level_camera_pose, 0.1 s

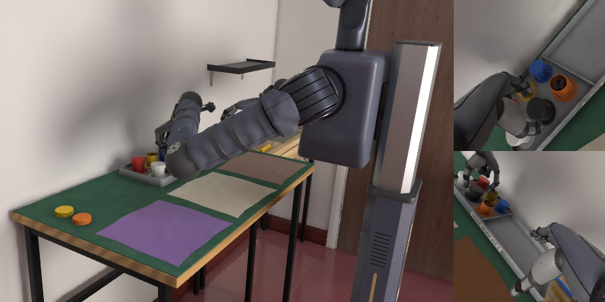R 62 419 1585, -29 96 2, -95 -29 7, 96, tips 15 -12 123, 21 106 124, 4 106 125, -13 107 122, -28 104 102. L -161 467 1383, -2 100 0, 68 2 -73, 58, tips 15 -10 124, 23 -83 126, 7 -84 126, -10 -40 66, -21 -39 59. Base. Camera 541, 2 31 95, 100 -5 0
R516605646471596502405471507096t500500500i500500500m500500500r500500500l500500500 L460617596498600500568502427058t500500500i500500500m500500500r500500500l500500500 B500500500

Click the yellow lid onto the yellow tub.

L457614593498600500570502429058m500499500r500500499
